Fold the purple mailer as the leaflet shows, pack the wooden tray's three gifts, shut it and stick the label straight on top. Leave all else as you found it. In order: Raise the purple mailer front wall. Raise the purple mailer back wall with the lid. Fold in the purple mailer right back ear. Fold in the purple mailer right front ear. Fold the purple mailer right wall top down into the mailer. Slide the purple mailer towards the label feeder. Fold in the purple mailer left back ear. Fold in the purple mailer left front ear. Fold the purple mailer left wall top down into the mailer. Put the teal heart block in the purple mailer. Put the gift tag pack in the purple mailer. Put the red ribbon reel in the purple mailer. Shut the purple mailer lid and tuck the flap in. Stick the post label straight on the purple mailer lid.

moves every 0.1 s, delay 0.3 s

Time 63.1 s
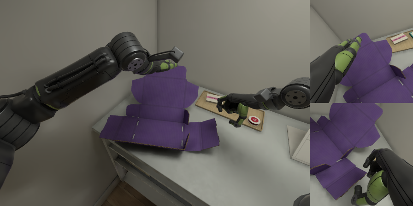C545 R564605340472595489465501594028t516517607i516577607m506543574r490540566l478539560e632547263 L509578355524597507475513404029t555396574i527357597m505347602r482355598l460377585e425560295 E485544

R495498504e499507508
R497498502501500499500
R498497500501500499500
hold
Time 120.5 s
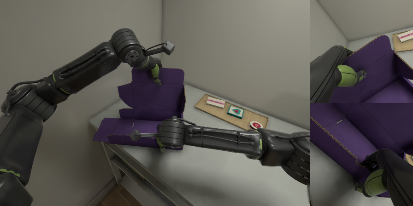C540 R508627336500600497495503600017t515531624i521564625m504563625r488563622l473565609e584571292 L505575371524597504476510403002t517450621i521431625m505434625r488435621l472411609e421562321 E517539

Rt500504500i500495500m500495500r500495500l500495500 Li500503500m499502500r500499500l500503501
Rt500505500i500495500m500495500r500495500l500495500 Lt499504501i500508501l500506502
Rt500505500i500495500m500495500r500495500l500495500 Ll500508501
Rt500500499i500495500m500496500l500496500 Li500503500l500509500
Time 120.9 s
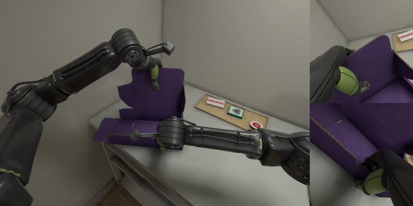C540 R508627336500600497495503600005t515536625i521557625m504555625r488555622l473558609e584571292 L505575371524597504476510403037t515477624i521424625m504427625r488428621l472409608e421562321 E517539

Rt501507498i500496499m500498499r500496500l500495500 Ll500505500
Rt502521492i499491496m500496497 Ll500508500
Rt504532484i499485492m501493495 Ll500507500
Rt504533483i498483491m501492495
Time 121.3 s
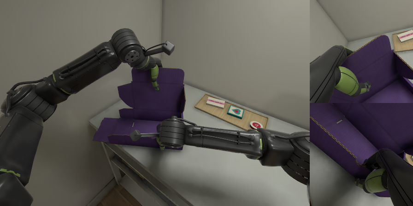C540 R508627336500600497495503600000t515537624i521554626m504552626r488551622l473553609e584571292 L505575371524597504476510403035t515478624i521428625m504428625r488428621l472418609e421562321 E517539

Ri497482491m501491495r501494497l500499500
Rt501531484i493481491m500491496 L500486497504500499500
Rt499532483m500493497 L500466493509500499500
Rm501492496 L499452490512500499500
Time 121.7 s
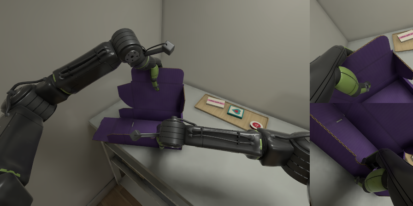C540 R508627336500600497495503600000t519540624i529553625m504551624r488549622l473551609e584571292 L505575371524597504476510403035t515478624i521428625m504428625r488428621l472425609e421562321 E517539

L499450488512500499500
L493460480509500499500
L485475467506501499500
L478487459503501499500e473494487
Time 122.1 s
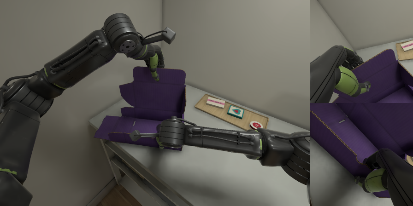C540 R508627336500600497495503600000t517541624i523554625m505551625r488548621l473550609e584571292 L505557368526595519477526406035t515478624i521428625m504428625r488428621l472425609e421556322 E517539

L476494455502501499500
L476497454501501499500
L476499455500502499500
L476499455
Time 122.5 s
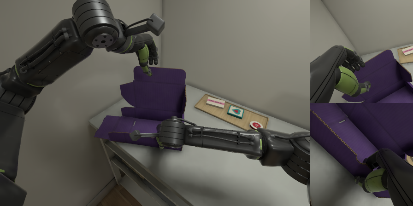C540 R508627336500600497495503600000t517541624i523554625m505551625r488548621l473550609e584571292 L496550352528593526476533408035t515478624i521428625m504428625r488428621l472425609e411553316 E517539

L477498455500501499500
Rt500531484i497479490 L483498466
L493500484
L500500496
